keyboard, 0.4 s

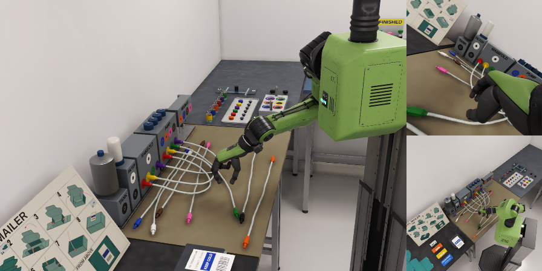R 31 790 1287, -10 99 -4, -98 -9 19, 26, tips 15 26 125, 24 67 125, 7 67 125, -10 40 66. Base. Camera 1720, -3 43 90, 100 6 0

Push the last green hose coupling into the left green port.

> a1 s1 B -65 -6 10.3
